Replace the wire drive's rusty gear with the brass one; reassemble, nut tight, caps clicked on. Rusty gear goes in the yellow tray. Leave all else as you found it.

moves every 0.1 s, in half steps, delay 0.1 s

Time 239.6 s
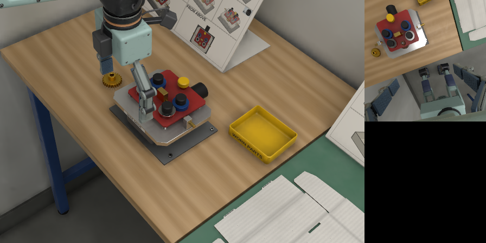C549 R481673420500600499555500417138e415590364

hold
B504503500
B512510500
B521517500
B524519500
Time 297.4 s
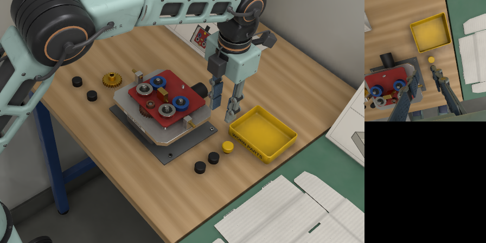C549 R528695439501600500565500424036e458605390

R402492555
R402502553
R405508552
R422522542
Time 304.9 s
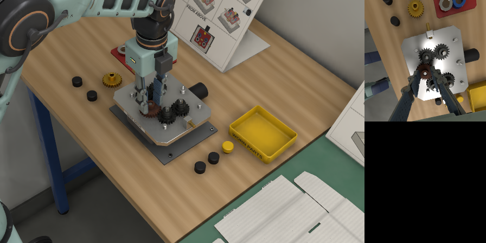C549 R493708449500600500576500565026e448599384

hold
hold
hold
hold
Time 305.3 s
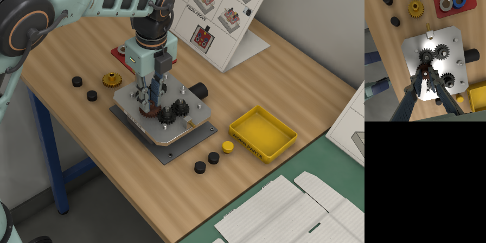C549 R493708449500600500576500565019e448599384

hold
R500492500
R501486498
R501476498
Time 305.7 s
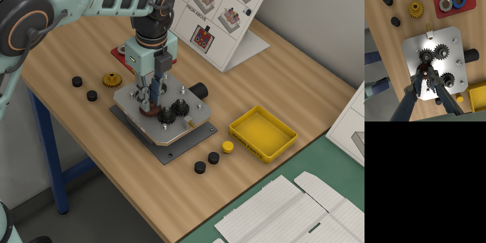C549 R493706449500600500576500565019e448599384

R500468500
R507456499
R521448498
R554452496e526510496
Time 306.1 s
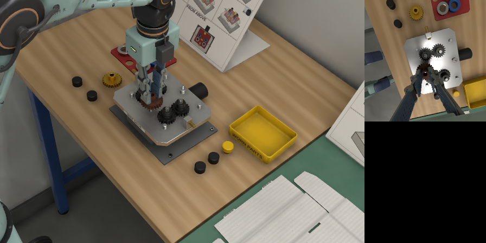C549 R495697449500600500576500565019e445597383

R590466494
R613484491
R620496491
R620500491
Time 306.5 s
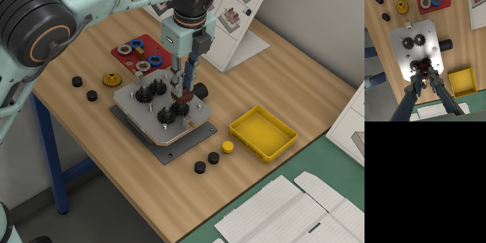C549 R517693447499600500576501565019e460605384

R618500491
R618500491
R617506492
R615522492
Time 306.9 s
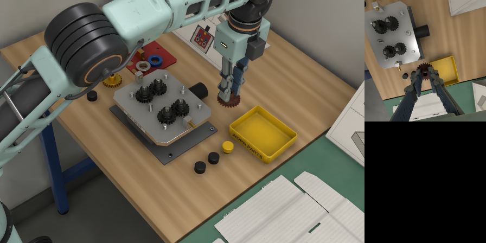C549 R543693445498600500576501565019e476620390

R604542491
R575566494
R545582498500500496500
R521568503
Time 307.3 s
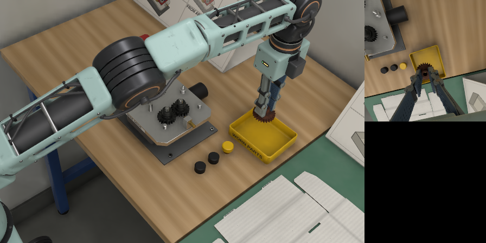C549 R560707444499600500576501565019e487637396

R505546502
R502520501
hold
hold
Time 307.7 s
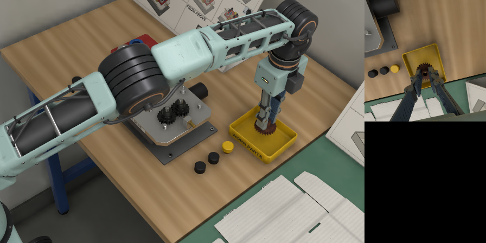C549 R561713444500600500576500565019e488639395

hold
hold
R498508499
R498520499
R500534500
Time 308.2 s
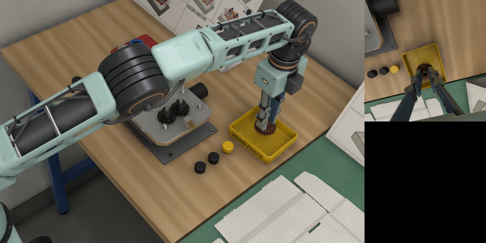C549 R560714444500600500576500565019e488639395

R500540500
R500534500
R500522500
R500510500
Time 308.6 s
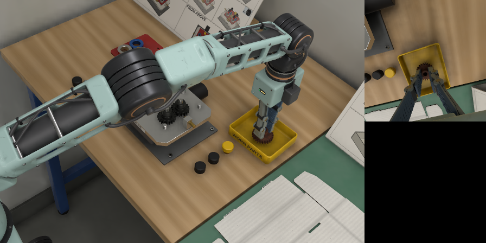C549 R561722444500600500576500565019e489640395

hold
hold
R500500500
R500502500
hold
R500504500500500500511
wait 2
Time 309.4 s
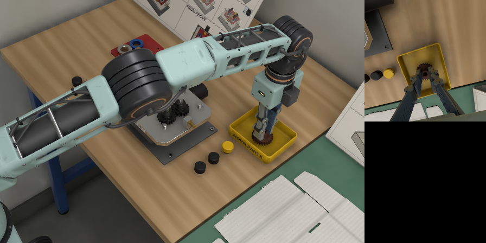C549 R561723444500600500576500565024e489641395

hold
hold
hold
R500482500
R500460500
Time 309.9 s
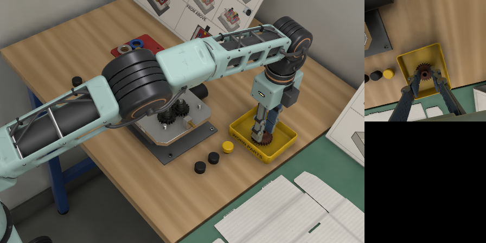C549 R561723444500600500576500565030e489640395

R497430503
R491412505
R467404516
R440414528
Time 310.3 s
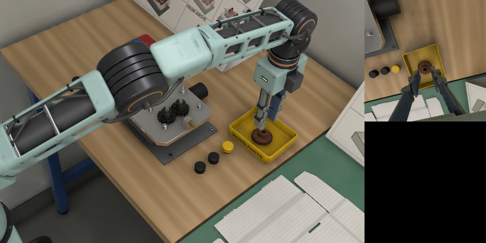C549 R559707445500600500576499565030e485634396

R415442539e456434491
R398474547e452436490
R392492551
R390496552
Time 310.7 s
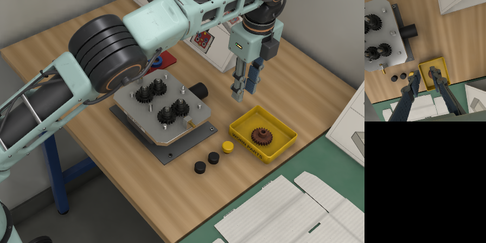C549 R540697454501600500576499565030e474619394

R387498553
R391500550
R388500551
R391500550
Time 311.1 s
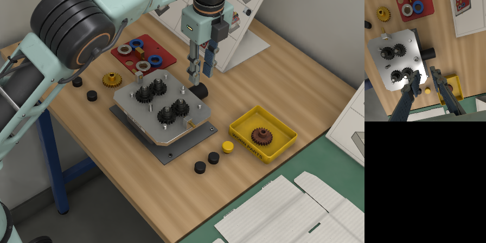C549 R515696465501600500576499565030e463610395

R390500552
R390500552501500503500
R388500551
R391502548
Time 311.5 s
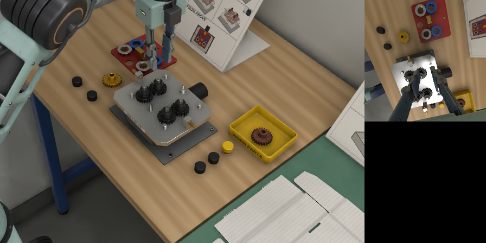C549 R491696476501600500576499565030e454606399

R396518548499500502500
R404540545
R428568534
R456586520
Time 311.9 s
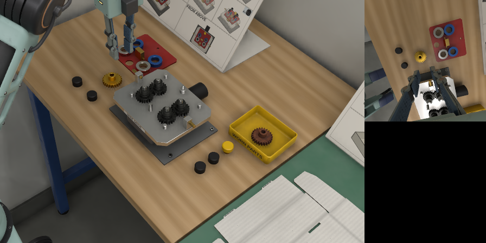C549 R470703486501600500576500565030e449607406

R482574507
R495550502
R500522500
hold
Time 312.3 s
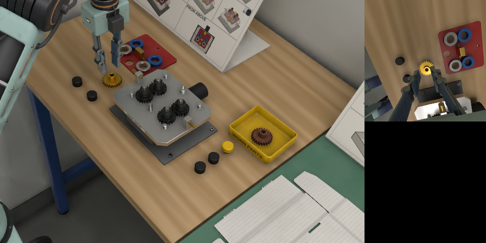C549 R466717488500600499576500565030e451610410

R501500498
hold
R502502501
R504512500
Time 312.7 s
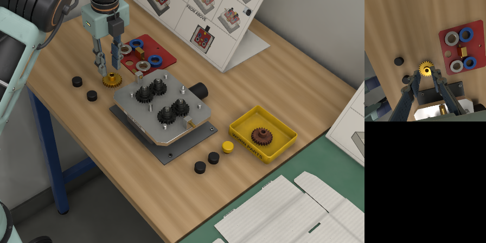C549 R466717488500600500576500565030e451610410

R507526499
R506532501
R502530501
R500518500
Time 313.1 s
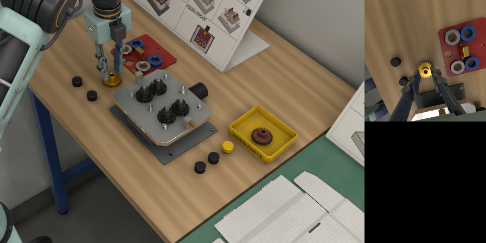C549 R467722488500600500576500565030e453612412

R500506500
hold
R501500498500500500479
hold
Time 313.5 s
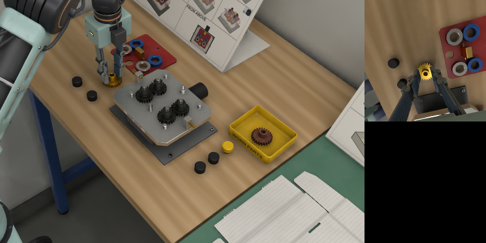C549 R467724488500600500576500565030e453612412

R500500500
hold
hold
hold
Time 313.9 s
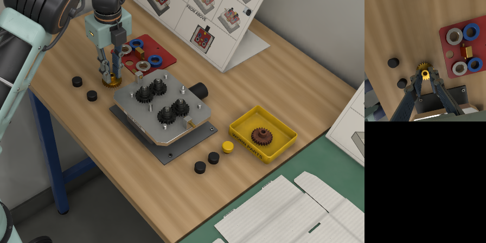C549 R467724488500600500576500565019e453612412

hold
hold
R500482500e504496491
R500458500
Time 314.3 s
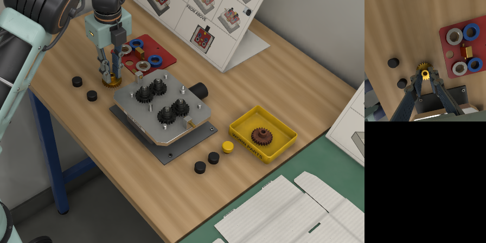C549 R467724488500600500576500565019e454612411

R502422501
R504396495500502500500
R514386478
R528396456500504500500
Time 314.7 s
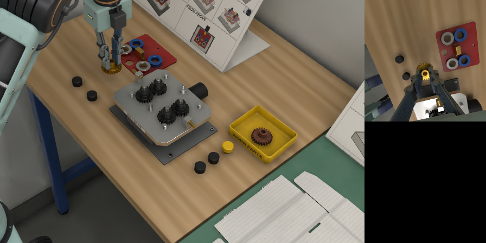C549 R468705487500600500577499564019e449606404

R548428430
R563462407499504502500
R571488398497504501500
R572498396498504499500
